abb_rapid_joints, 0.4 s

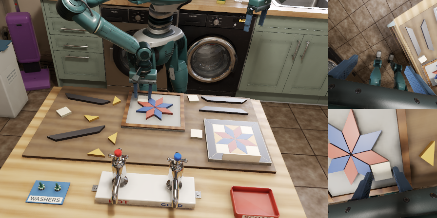R joints 61 84 -110 130 -128 57 104, 232 -336 851, 0 0 -100, -72 -70 0, 49. L joints 97 42 -89 111 97 -94 69, 416 148 1110, 0 0 -100, 0 -100 0, 110. Torso joints 490. Base. Camera 981 -984 1546, -54 57 -61, 69 72 5
T_ROB_R: MoveAbsJ [60.9,84.0,-110.2,129.7,-128.5,56.8,104.0], vmax, fine, tool0;
T_ROB_R: g_MoveTo 49.0;
T_ROB_L: MoveAbsJ [97.4,42.0,-89.0,111.0,97.3,-93.6,69.3], vmax, fine, tool0;
T_ROB_L: g_MoveTo 110.0;
Set_torso [490.0];
Set_base [0.0,0.0,0.0];

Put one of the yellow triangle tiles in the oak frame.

T_ROB_R: MoveAbsJ [59.1,97.6,-112.0,132.6,-128.6,51.2,94.6], vmax, fine, tool0;
T_ROB_R: g_MoveTo 35.0;
T_ROB_L: MoveAbsJ [97.5,41.9,-89.0,111.0,97.4,-93.6,69.3], vmax, fine, tool0;
Set_base [-0.2,0.1,0.0];
